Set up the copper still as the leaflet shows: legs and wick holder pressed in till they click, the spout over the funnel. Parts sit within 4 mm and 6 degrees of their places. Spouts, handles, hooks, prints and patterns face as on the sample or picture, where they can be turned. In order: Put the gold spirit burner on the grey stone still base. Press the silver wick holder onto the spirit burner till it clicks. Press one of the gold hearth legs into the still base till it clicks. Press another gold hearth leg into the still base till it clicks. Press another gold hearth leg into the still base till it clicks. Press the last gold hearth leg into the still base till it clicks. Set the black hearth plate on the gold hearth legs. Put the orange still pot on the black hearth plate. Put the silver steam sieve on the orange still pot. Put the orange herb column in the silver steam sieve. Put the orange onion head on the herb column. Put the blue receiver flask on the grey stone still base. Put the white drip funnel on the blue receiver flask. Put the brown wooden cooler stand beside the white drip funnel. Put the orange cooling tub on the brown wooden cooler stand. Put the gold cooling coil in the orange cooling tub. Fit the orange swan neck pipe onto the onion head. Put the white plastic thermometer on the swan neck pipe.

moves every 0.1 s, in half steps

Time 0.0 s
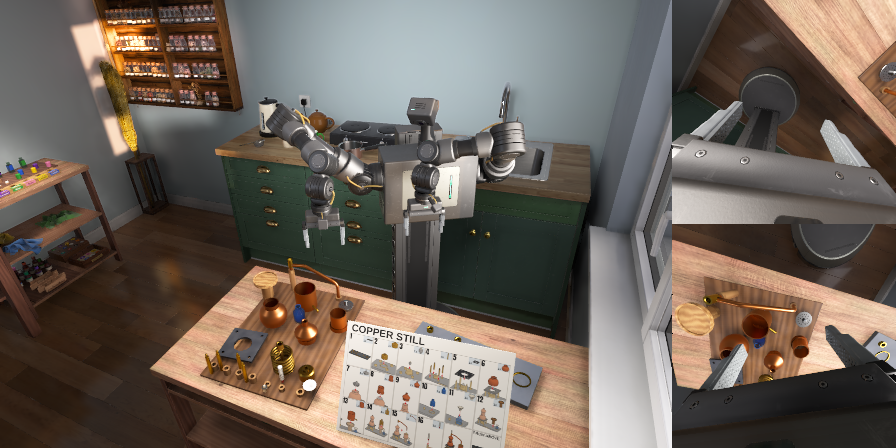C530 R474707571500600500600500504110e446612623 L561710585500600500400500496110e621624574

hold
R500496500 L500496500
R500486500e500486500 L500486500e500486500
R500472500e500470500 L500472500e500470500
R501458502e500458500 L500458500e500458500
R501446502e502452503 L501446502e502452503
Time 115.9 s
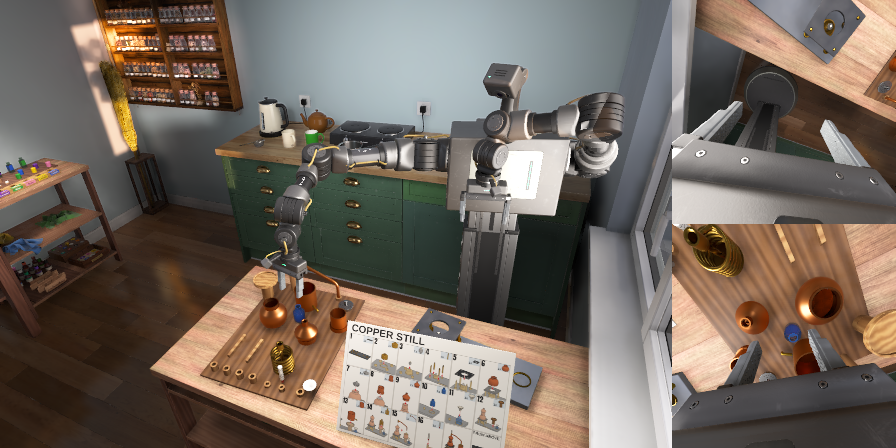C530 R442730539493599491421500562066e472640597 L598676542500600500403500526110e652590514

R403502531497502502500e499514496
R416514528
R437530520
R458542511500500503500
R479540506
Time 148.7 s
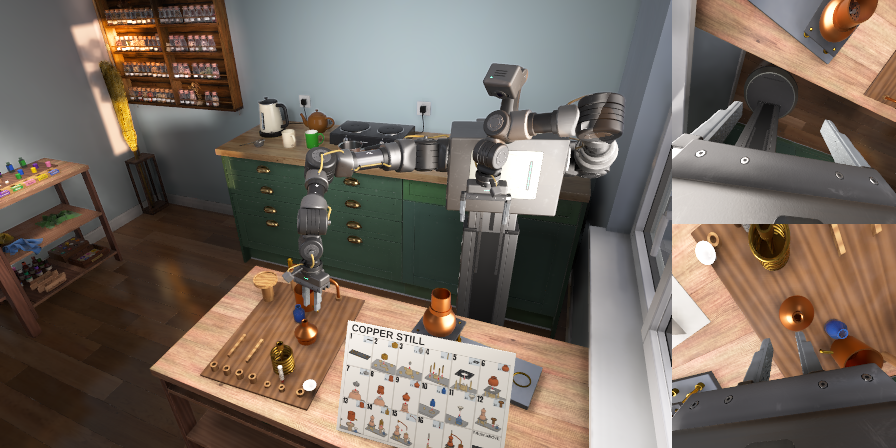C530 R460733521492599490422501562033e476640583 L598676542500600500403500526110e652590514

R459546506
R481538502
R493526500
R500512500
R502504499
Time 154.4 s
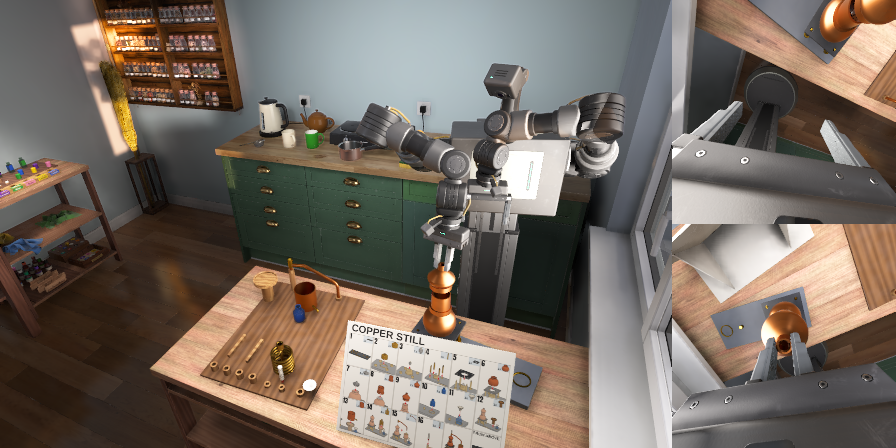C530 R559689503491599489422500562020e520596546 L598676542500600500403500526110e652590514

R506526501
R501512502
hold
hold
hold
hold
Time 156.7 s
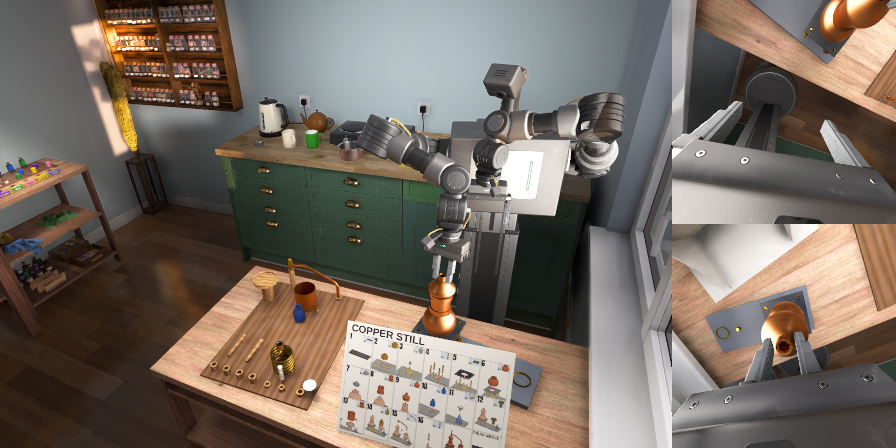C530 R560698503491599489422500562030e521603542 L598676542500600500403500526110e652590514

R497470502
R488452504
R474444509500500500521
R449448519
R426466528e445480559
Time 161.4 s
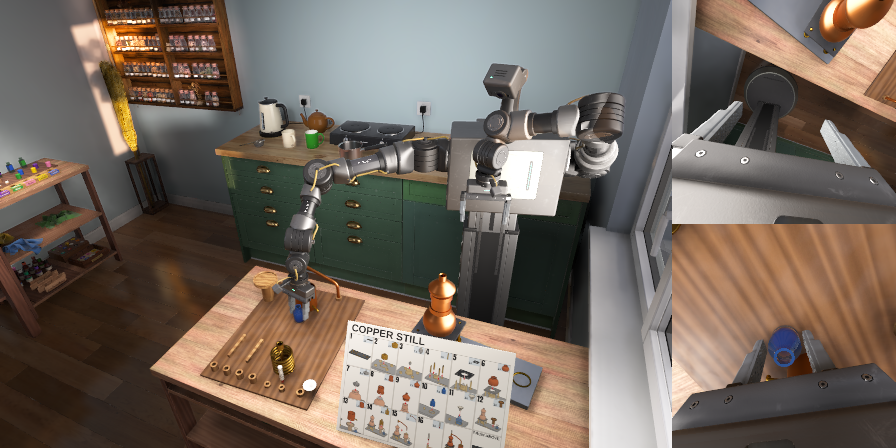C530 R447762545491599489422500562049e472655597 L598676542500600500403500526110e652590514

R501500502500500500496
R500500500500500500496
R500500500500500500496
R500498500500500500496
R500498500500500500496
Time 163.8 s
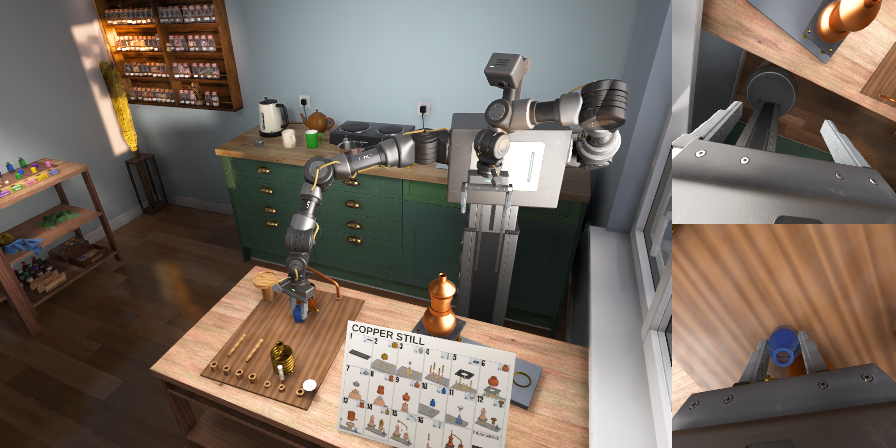C530 R447762545491599489422500562041e473651594 L598668542500600500403500526110e652583513

L557508479485504484500e507470522
L602508463473504471500e514446542
L646500447466502458500e522430559
L673486440461498452500e524426572
L678470440463494451500e525430576
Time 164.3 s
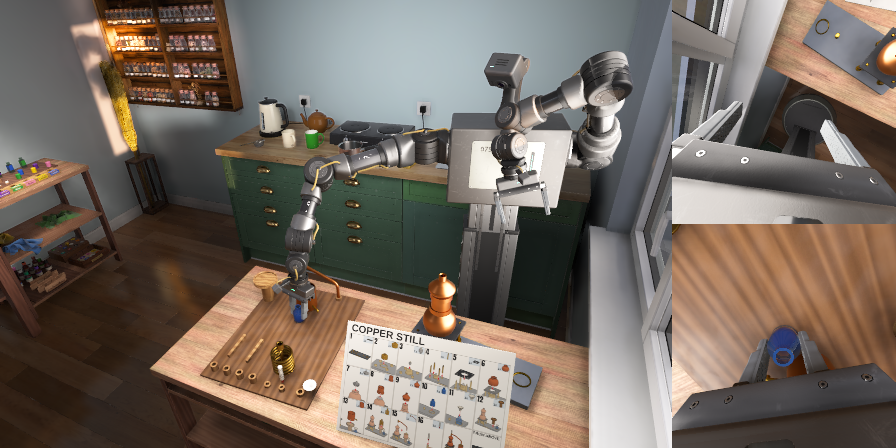C530 R447762545491599489422500562041e473651594 L630668530530592474409536522110e656570524

L657462452469492456500e522442569
L614464469479492468500e514460552
L562478486488496481500e505478529
hold
hold
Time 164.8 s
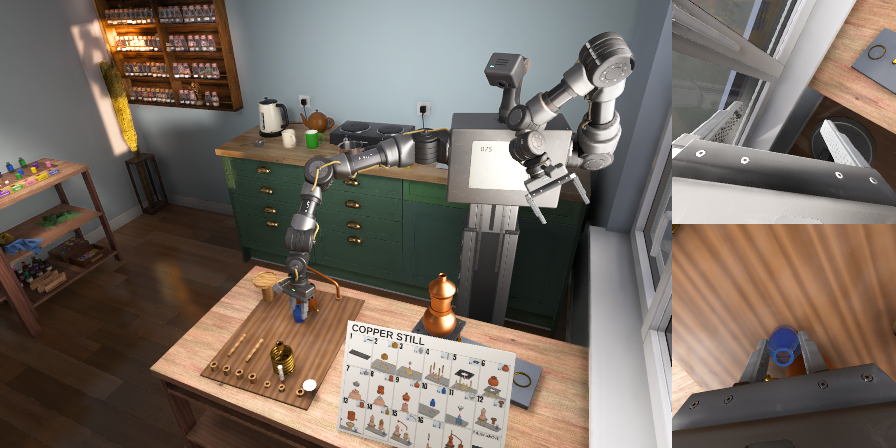C530 R447762545491599489422500562041e473651594 L650662524547580464417555513110e660561535

L499500498
hold
R501496502
R503484500
R503470498
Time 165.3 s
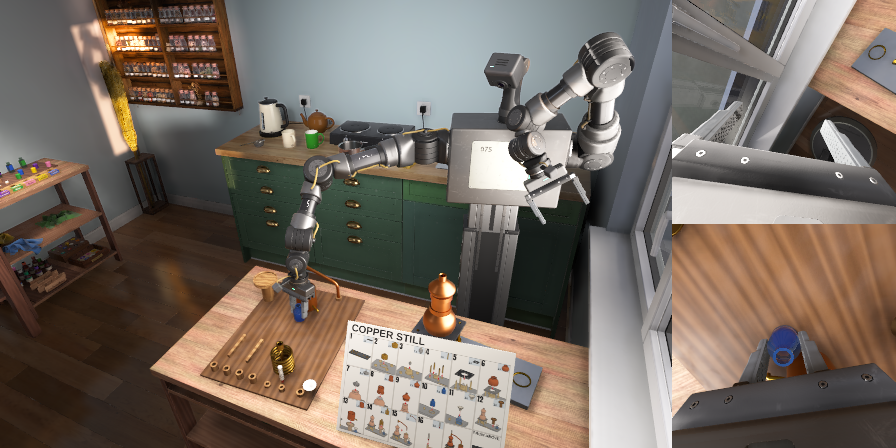C530 R447760545491599489422500562041e473650595 L649662524548580464417555513110e659562535

R508454491500498500500
R518442484500496500500
R538440464500490500500
R556448445500486500500
R573458430500482500500
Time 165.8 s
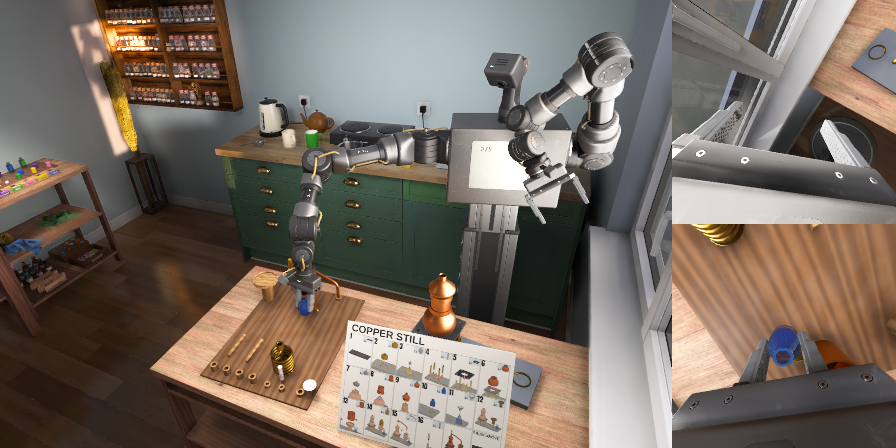C530 R455747537492599488417500556041e472644595 L649662524548580464417555513110e659562535

R580464424500480500500
R584466422500478500500e514480439
R583468424502480499500e521480434
R585466426500480500500e521480434
R586466428500480500500e522482436
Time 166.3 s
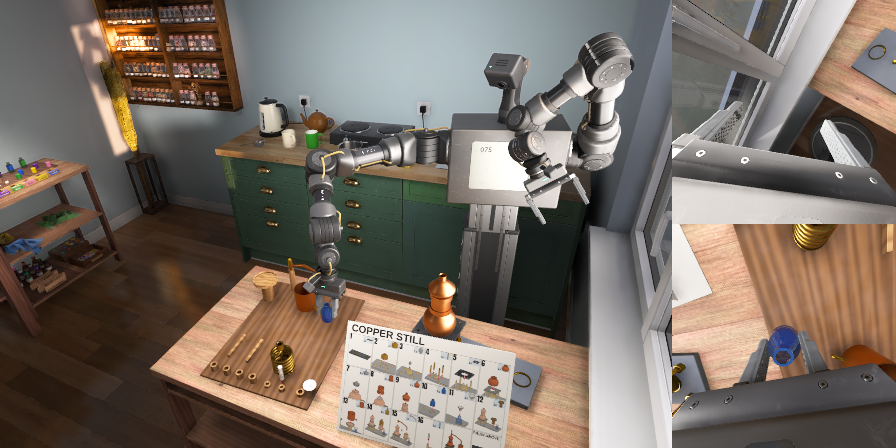C530 R476739518494599487409500541041e476640581 L649662524548580464417555513110e659562535

R587466429500478500500e528482434
R588466431502478499500e533482430
R589466432499478498500e537480432
R592466436499480498500e537480437
R594466439500480500500
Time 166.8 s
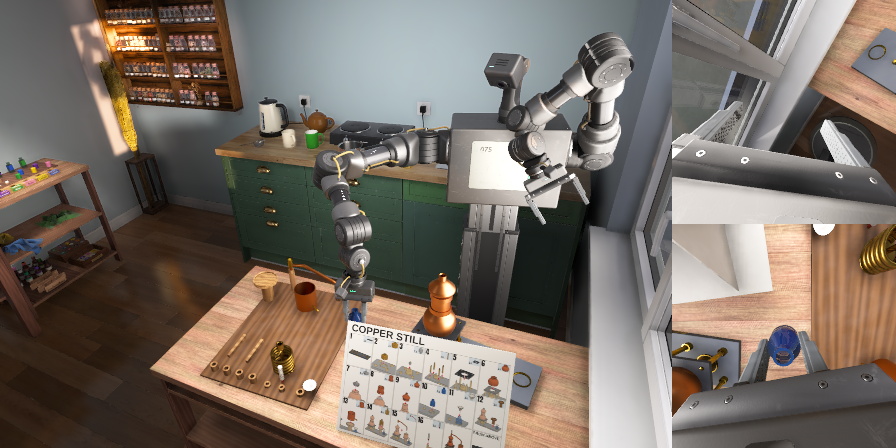C530 R498731500497599486403500523041e484635564 L649662524548580464417555513110e659562535

R594464442500478500500
R597462442500478500500
R597464446500478500500
R598466451500480500500
R602466453500478500500
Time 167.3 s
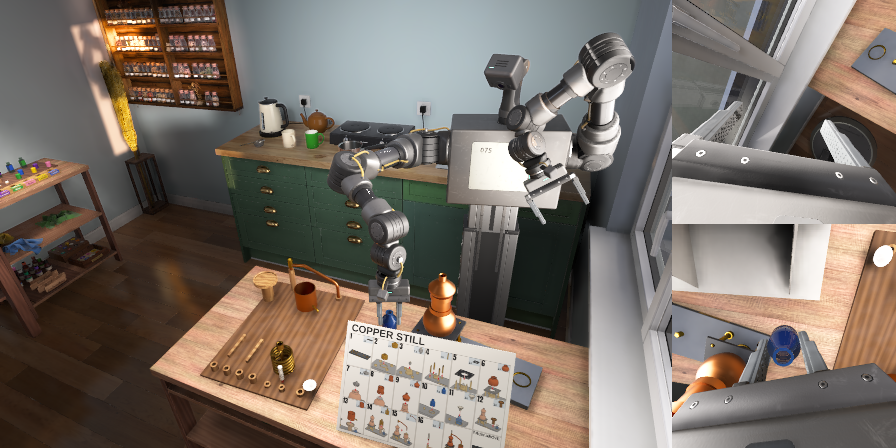C530 R523722486499599486400500504041e497630548 L649662524548580464417555513110e660562535

R601466458500478500500
R605466460500478500500e564472449
R608472464500478500500
R609482465500478500500
R610498470500478500500
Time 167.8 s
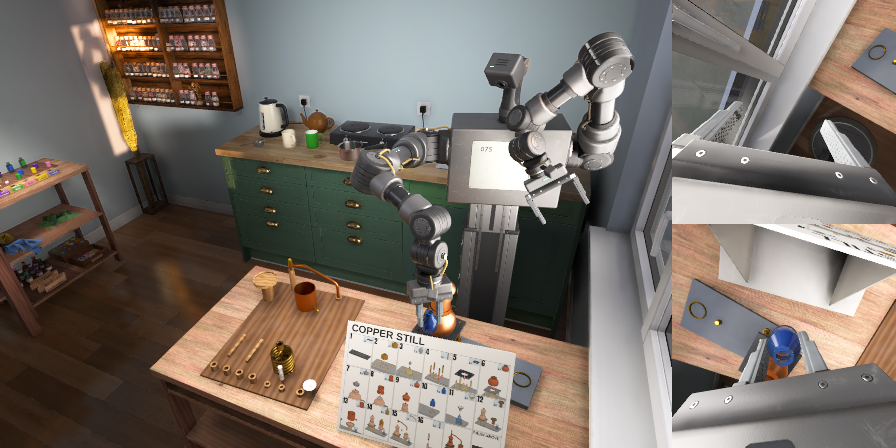C530 R550715476502599486401500485041e514625534 L649662524548580464417555513110e659562535

R608508471499480498500
R605524476499480498500
R602538478499480498500
R597554482500482500500
R594562484500482500500
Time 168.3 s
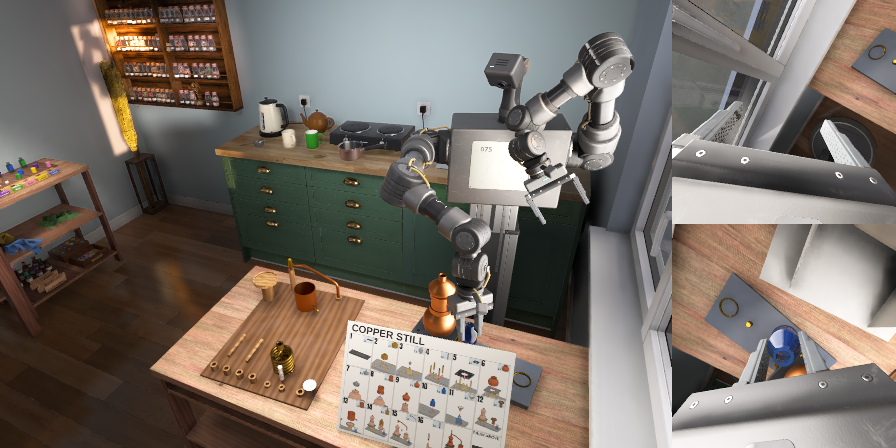C530 R575724470505599487405500468041e533631524 L649662524548580464417555513110e659562535

R595566486500482500500
R593566487498482501500
R593566487498484501500
R594564489499484498500
R591564491499484498500
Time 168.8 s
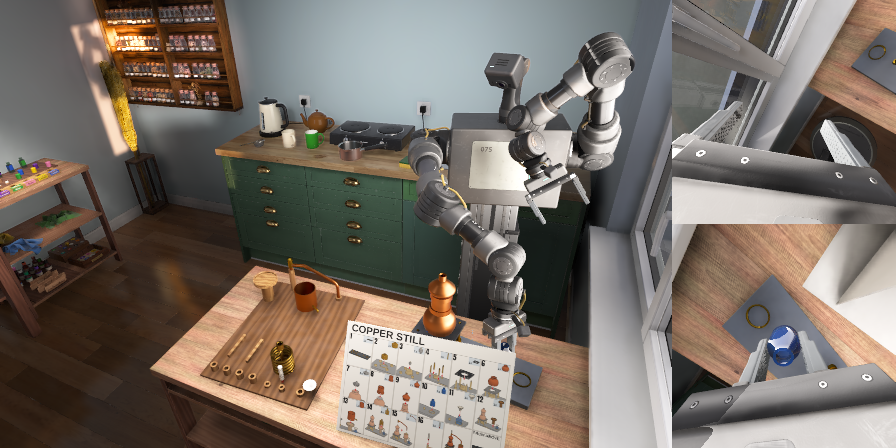C530 R599741467507599488411500454041e557644518 L649662524548580464417555513110e659562535

R588562491499484498500
R567558492498486501500
R546552495498490501500
R523540498
R507526500
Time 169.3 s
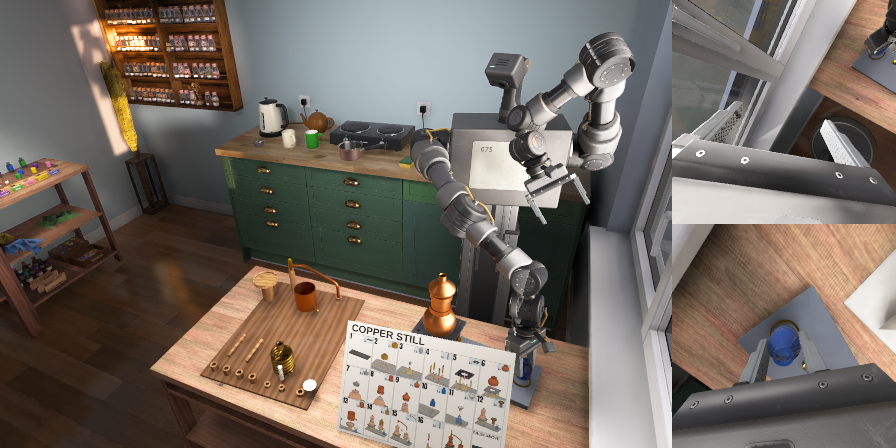C530 R612754465507599488415500447041e576657520 L650662524547580464417555513110e659562535

R497512500
R498506501
hold
hold
hold
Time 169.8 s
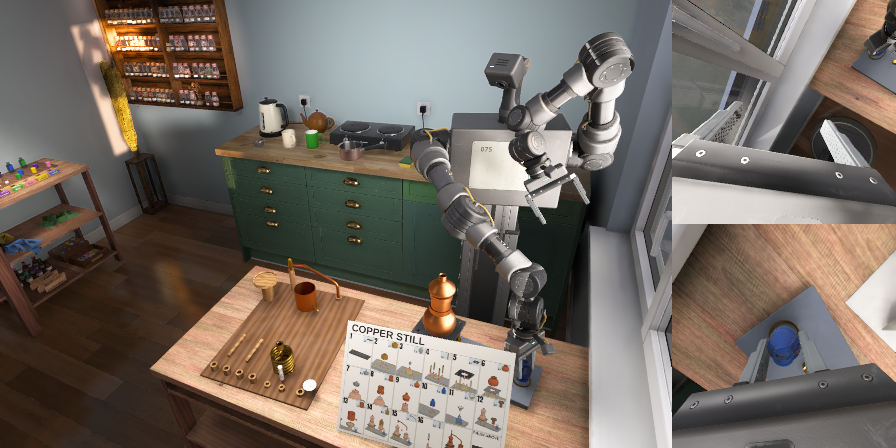C530 R612756465507599488415500447041e577658520 L650662524548580464417555513110e659562535

hold
hold
R500508500
R501518502
R502522503
R501518502
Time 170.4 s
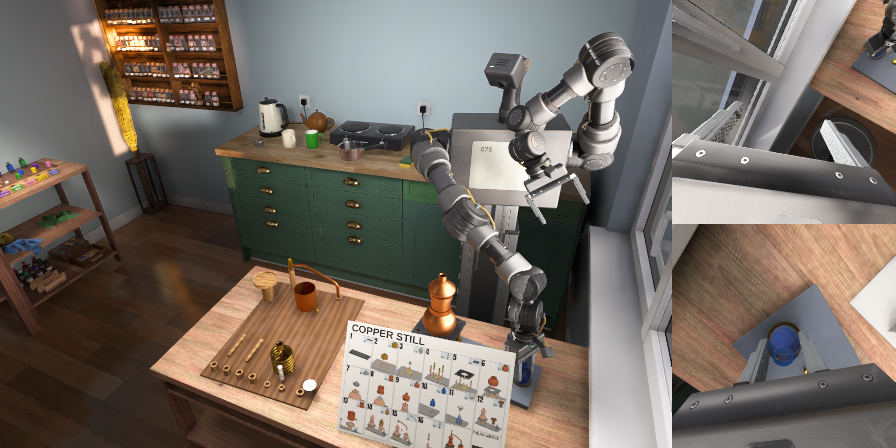C530 R612759466507599488415500447041e578660521 L649662524548580464417555513110e659562535

R500512500
hold
hold
hold
R498504501500500500510
R498504501500500500508 L500500500
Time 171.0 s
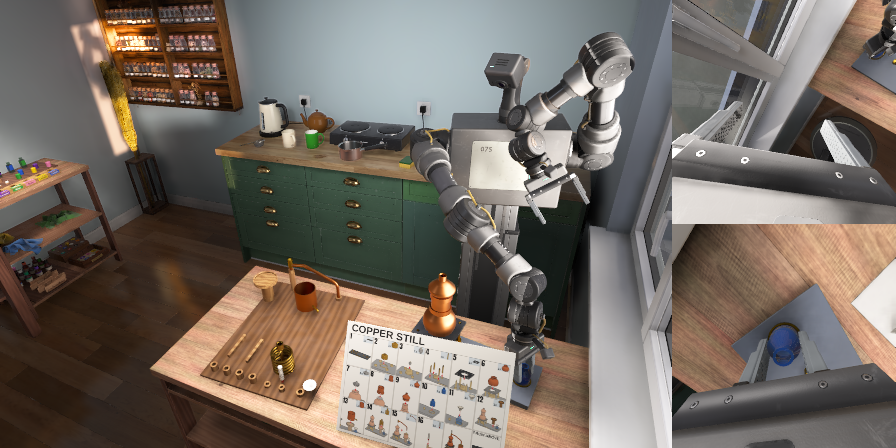C530 R612760466507599488415500447043e579661521 L649662524548580464417555513110e659562535

hold
hold
R500498500
hold
hold
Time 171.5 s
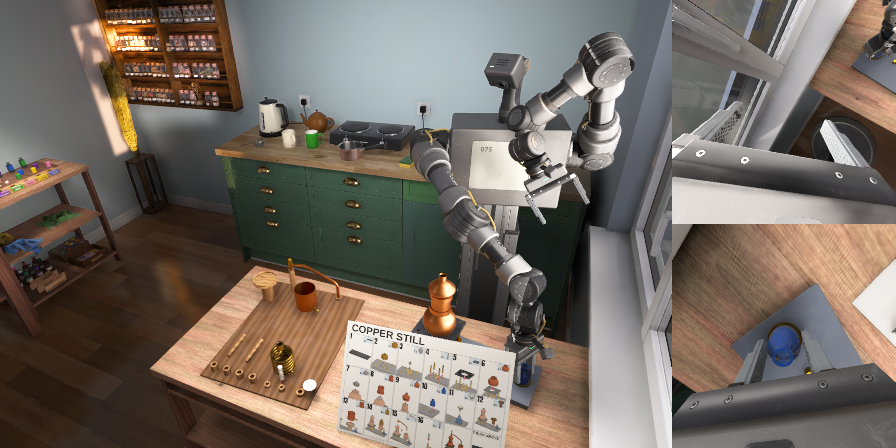C530 R612760466507599488415500447049e579662521 L649662524548580464417555513110e659562535

hold
R500486500
R500470500
R494450499500502500500
R486438501500504500500
R459428499499510498500
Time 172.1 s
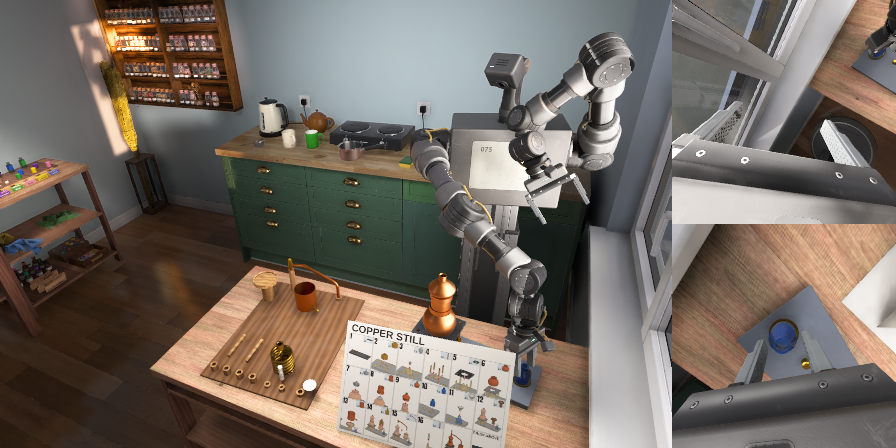C530 R611751466507599488415500448049e574655519 L650662524548580464417555513110e659562535

R436424501498514497500
R417424500495518496500e388450494
R413424501495520496500
R409424499495522496500
R412424499495522496500
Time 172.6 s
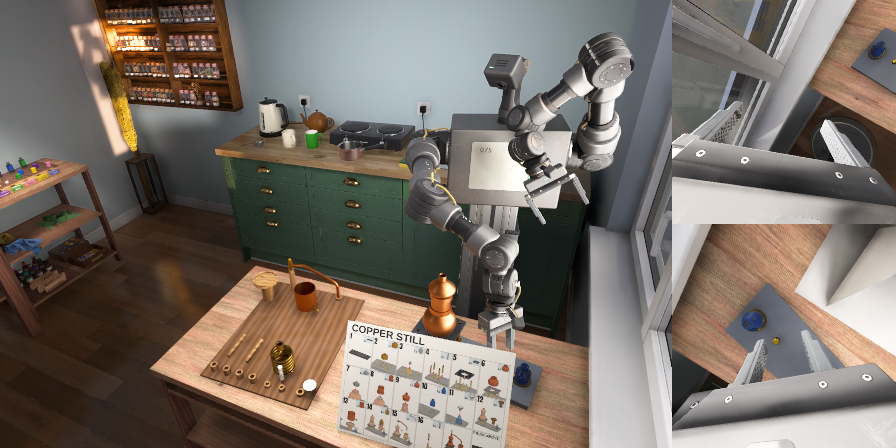C530 R592732466507598482408500462049e548641519 L649662524548580464417555513110e660562535

R410426500494522499500
R410426500494520499500
R410426500494520499500
R410426500496520498500
R410426500494522499500
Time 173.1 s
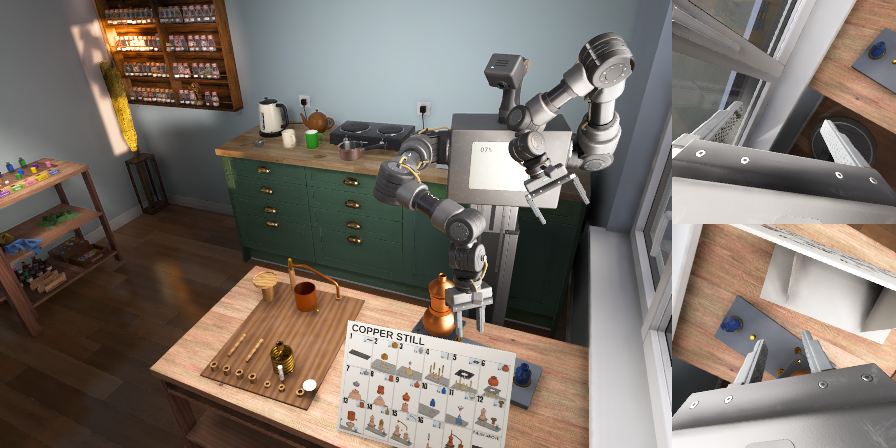C530 R569713466505597476402500479049e527629527 L649662524548580464417555513110e660562535

R410426500494522499500
R412428499494520499500
R410434498494520499500
R406456498493522500500
R398474502493524500500
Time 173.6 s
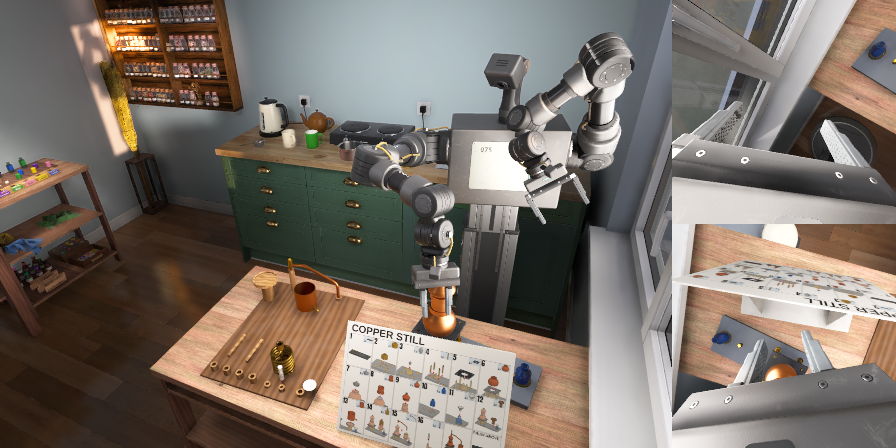C530 R546697466501595470400500498049e512620536 L650662524548580464417555513110e660562535

R390486500493526500500e447490543
R382490499491528502500
R382494499491528502500
R381496502491528502500
R383498501491528502500
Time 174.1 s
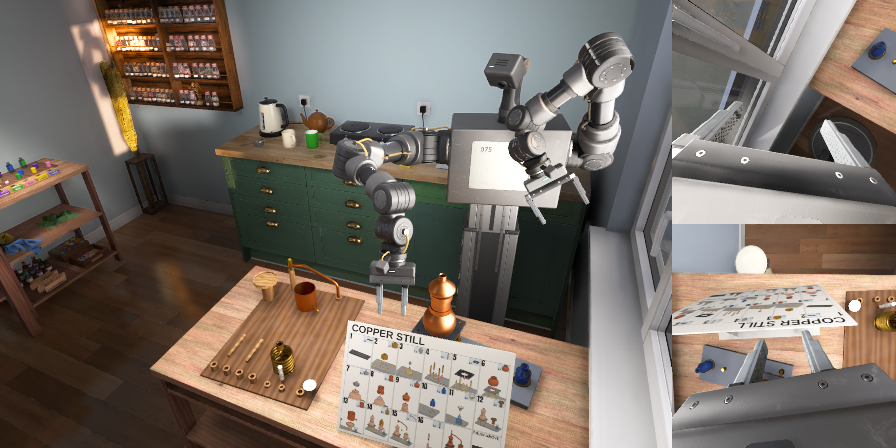C530 R517694466492593464402500522049e500620547 L649662524548580464417555513110e659562535

R381500502492528503500
R380500500492526503500
R383500501491526504500
R386506501491526504500
R393516501492526503500
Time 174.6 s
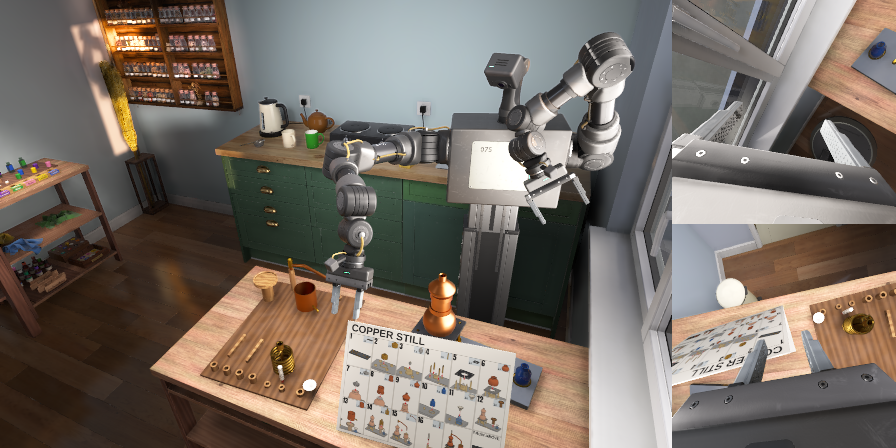C530 R487695467481590460410500544049e493624554 L649662524548580464417555513110e659562535

R401536502494524505500
R413558501495520504500
R423578501495518504500
R434586499495516504500
R448592501495512504500
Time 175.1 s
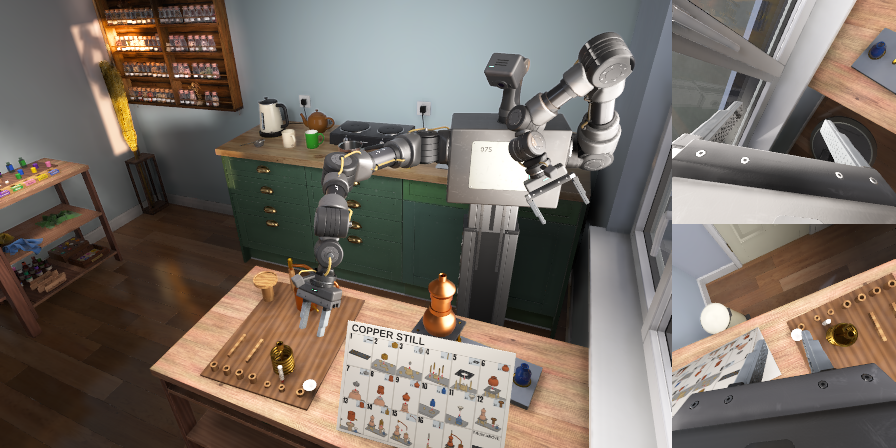C530 R465710468472588461419500559049e491634554 L649662524548580464417555513110e659562535

R463592501497508502500
R478598501e514556485
R492606499498502501500
R502610499
R504610499
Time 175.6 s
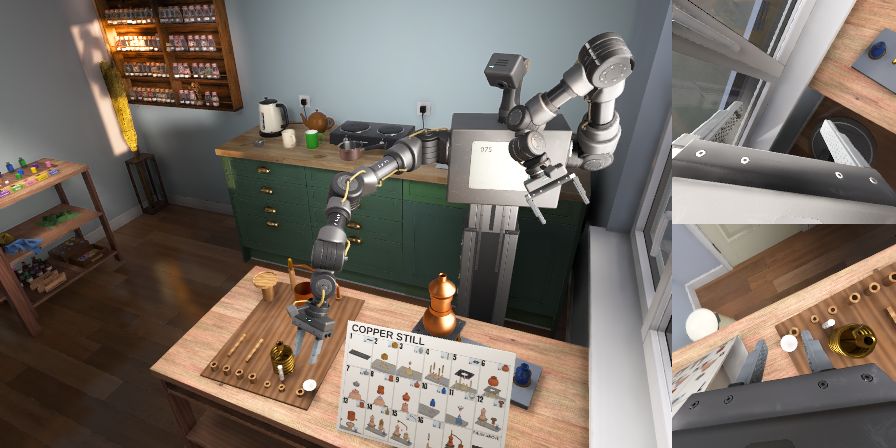C530 R459735468469587461422500562049e495650550 L649662524548580464417555513110e660562535

R504594499
R503574500
R500548500
R503530500
R500512500
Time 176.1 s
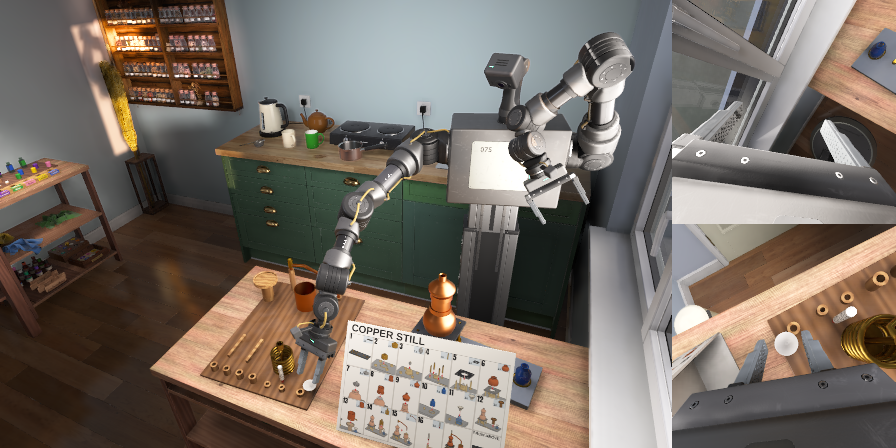C530 R459752468469587461422500562049e502663546 L649662524548580464417555513110e660562535

hold
hold
hold
hold
R500512500
R501526502
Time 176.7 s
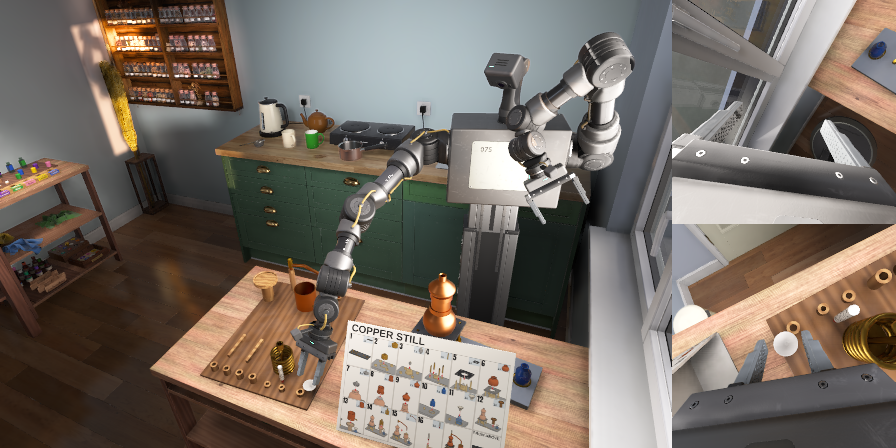C530 R459754468469587461422500562049e503664546 L649662524548580464417555513110e659562535

R503534500
R500532500
R500524500
R500518500
R500508500
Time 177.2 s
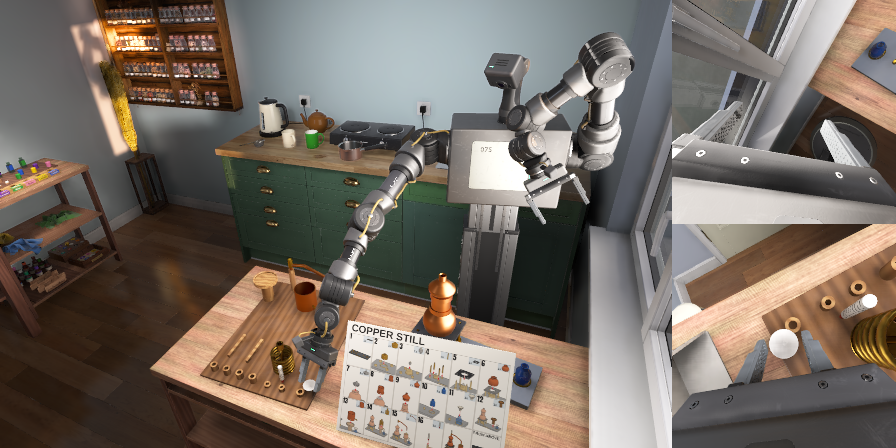C530 R459761468469587461422500562049e509671543 L649662524548580464417555513110e659562535

R501504502
hold
R500500500500500500497
hold
hold
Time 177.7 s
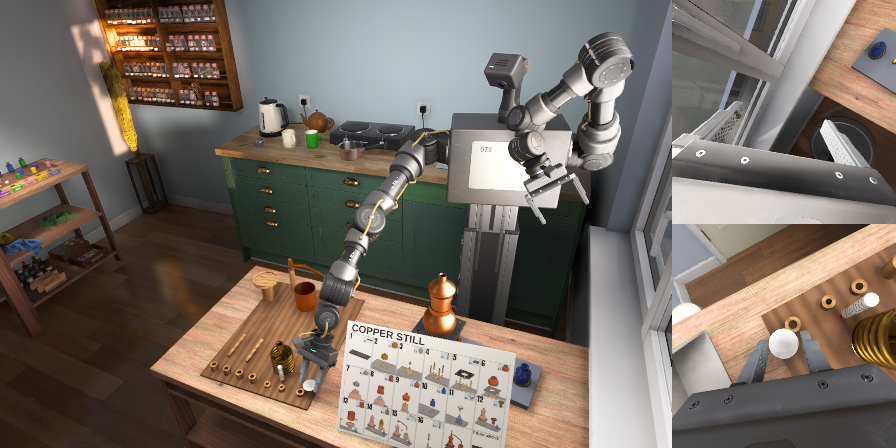C530 R459761468469587461422500562046e510672543 L649662524548580464417555513110e659562535

R500500500500500500497
hold
R501500502500500500497
hold
R500498500500500500497
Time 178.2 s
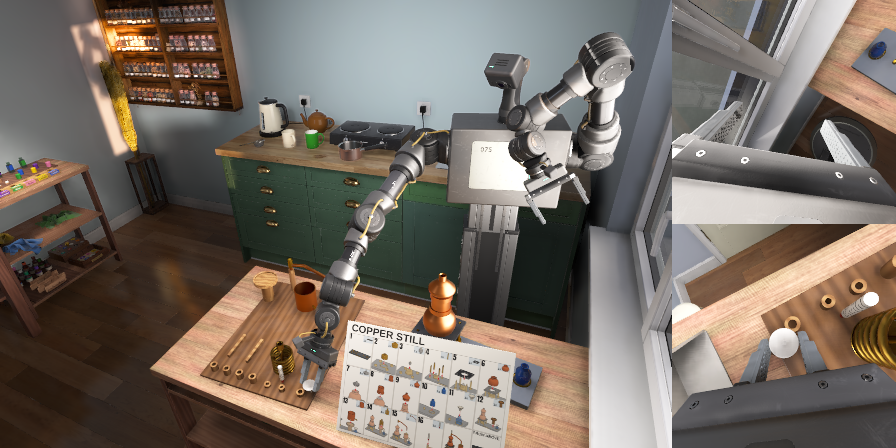C530 R459761468469587461422500562039e509672543 L649662524548580464417555513110e659562535

hold
hold
hold
hold
R500486500
R500470500
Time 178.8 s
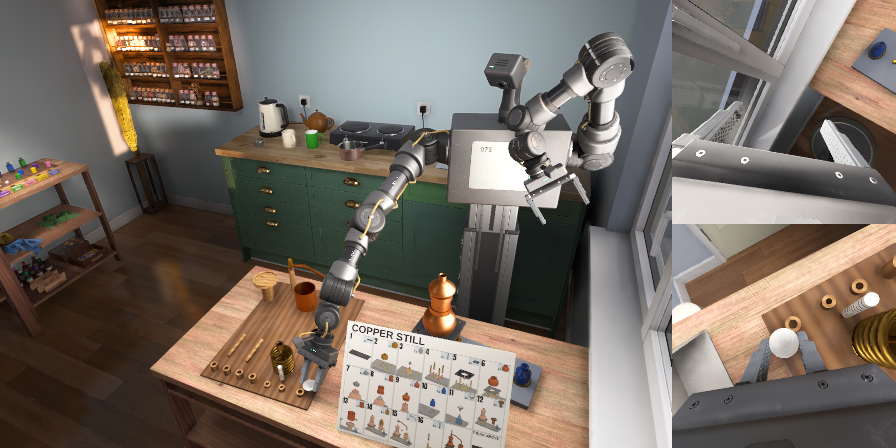C530 R460761468469587461422500562038e509671543 L649662524548580464417555513110e660562535

R498450501
R498434501
R500412500
R502396499
R500386500
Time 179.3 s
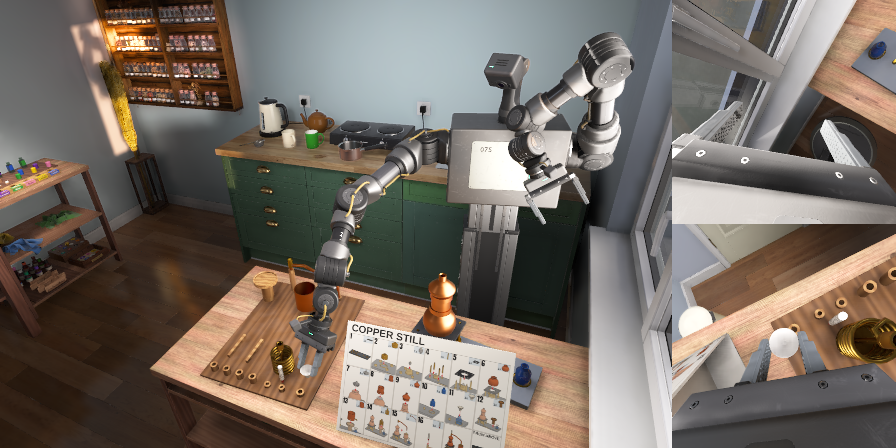C530 R459742468469586461422500562038e497656549 L649662524548580464417555513110e659562535

R501386502
R507388500
R517394500e486428511 Le500498500
R534396499502498499500e492428509
R547400499502494499500
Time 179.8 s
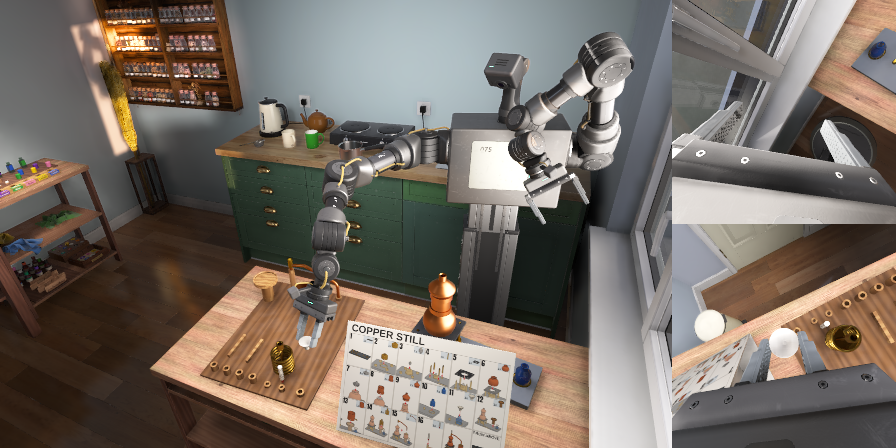C530 R463715468469587461421500562038e491637554 L649662524548580464417555513110e659561535

R562404499500492500500
R569408498500494500500
R573418500500494500500
R577428499502492499500
R589454498502490499500
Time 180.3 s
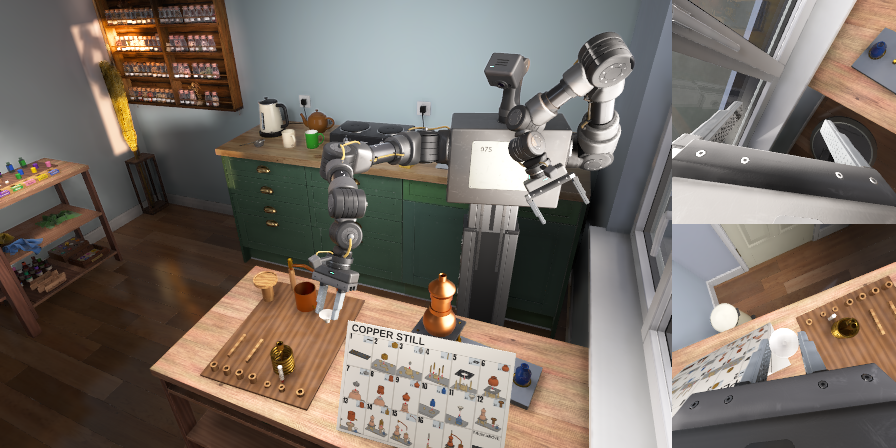C530 R479693468472586459418500557038e491624556 L649662524548580464417555513110e659562535

R602476496500490500500
R610494497501490502500e523484478
R614498499500488500500e527486472
R617500499502488499500e531488469
R617500499502488499500e536490465
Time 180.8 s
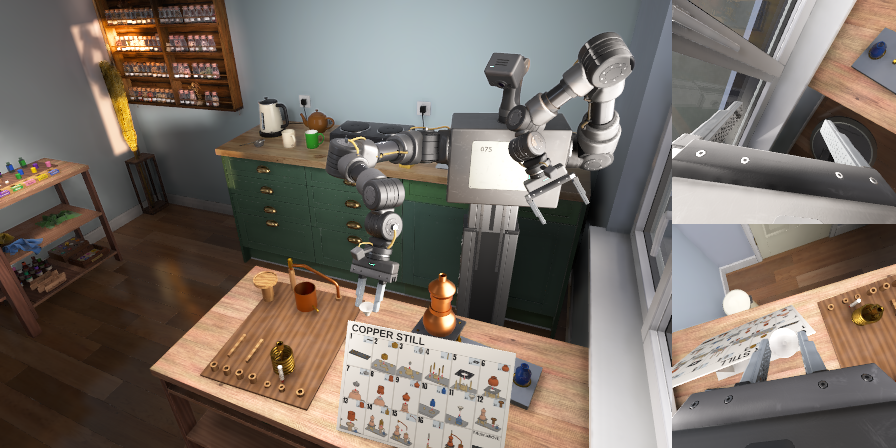C530 R507690467475586456413500549038e497620550 L649662524548580464417555513110e659562535

R617500499500488500500e547474462
R616504500500488500500e549474463
R608514501502488499500e548490461
R602528498502490499500e545506461
R597546499500490500500
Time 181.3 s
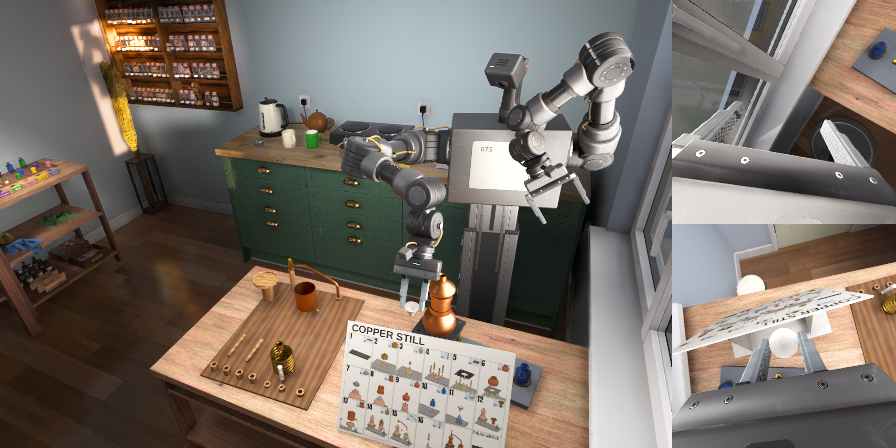C530 R535692466480587454408500540038e508617540 L650662524547580464417555513110e659561535

R597554499500490500500
R600556500500490500500
R603556500500490500500
R603556500500490500500
R603556500499488498500
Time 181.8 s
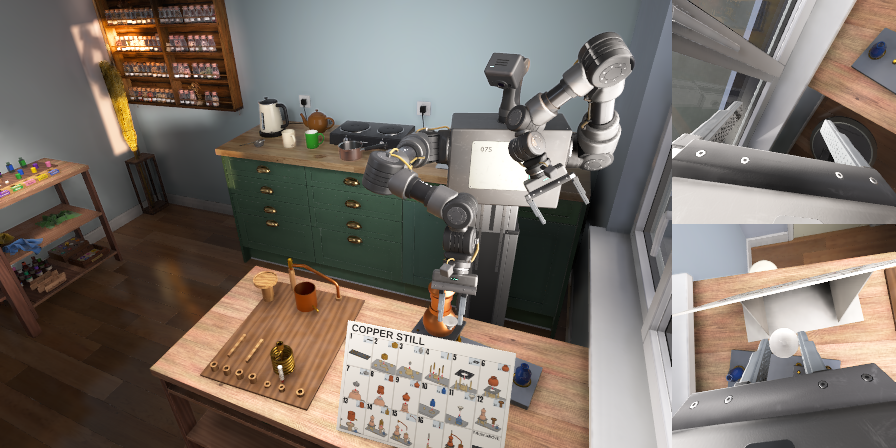C530 R560706466484587453405499532038e523625529 L649662524548580464417555513110e659561535

R601556501499488498500
R601556501500490500500
R603556500500490500500e583536470
R602554498500490500500e583536474
R600554500500490500500e581542481
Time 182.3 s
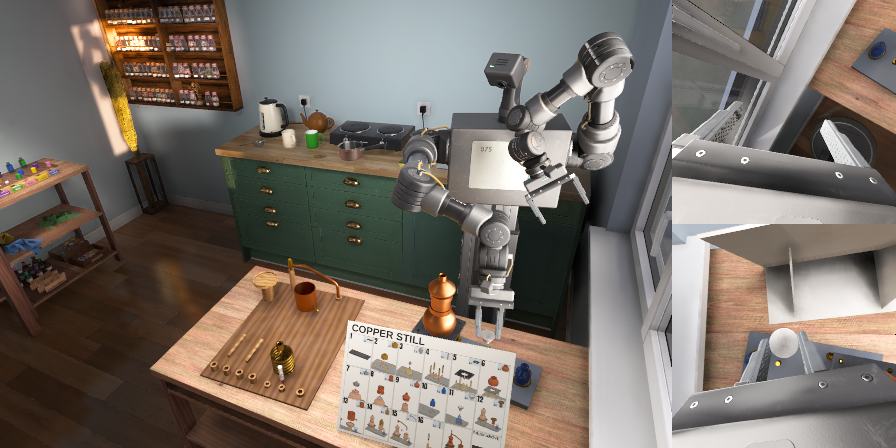C530 R586720466488587451403500523038e543635521 L649662524548580464417555513110e659561535

R601556501500490500500e586544485
R598556501500490500500e579550488
R593554500499490498500e575556496
R571552501499492498500e556552501
R546550501e540542503
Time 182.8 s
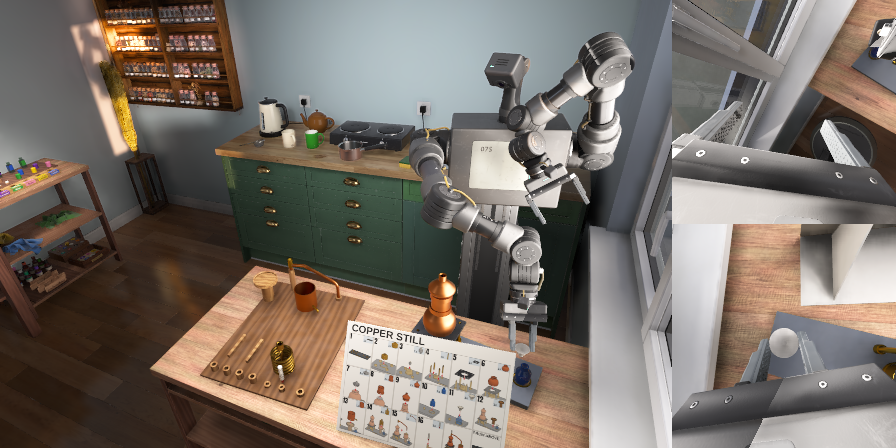C530 R609734465493587451401500515038e562648518 L650662524548580464417555513110e659561535

R521540502500498500500e522530503
R508526501e511516502
R500514500
hold
hold
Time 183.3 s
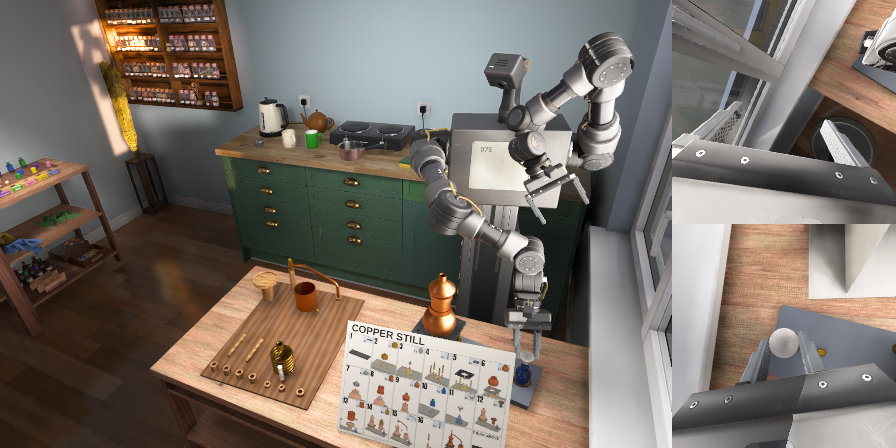C530 R612741465493587451401500514038e566652519 L649662524548580464417555513110e659562535

hold
hold
R498508501
R500516503
R500522503
R500520500
